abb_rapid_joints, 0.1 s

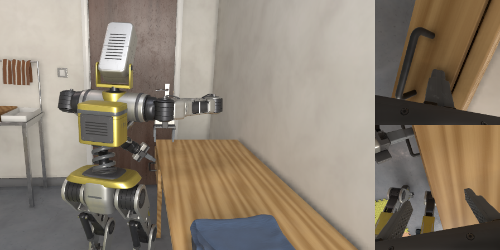R joints 90 43 -96 119 -93 85 -124, 371 -138 894, 0 0 -100, 33 -94 0, 90. L joints 71 20 -121 81 147 10 24, 486 -45 722, 40 -71 -58, 28 -50 82, 0. Torso joints 377. Base. Camera -1101 -528 1363, 96 17 -24, 19 -98 5
T_ROB_R: MoveAbsJ [90.1,43.3,-95.9,118.5,-92.6,84.7,-124.2], vmax, fine, tool0;
T_ROB_R: g_MoveTo 89.9;
T_ROB_L: MoveAbsJ [70.8,19.7,-121.3,81.0,147.2,9.9,23.9], vmax, fine, tool0;
T_ROB_L: g_MoveTo 0.0;
Set_torso [377.2];
Set_base [0.0,0.0,0.0];

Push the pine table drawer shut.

T_ROB_R: MoveAbsJ [90.0,43.4,-95.9,118.5,-92.6,84.7,-124.4], vmax, fine, tool0;
T_ROB_L: MoveAbsJ [70.3,17.9,-120.8,79.2,147.4,9.7,24.2], vmax, fine, tool0;
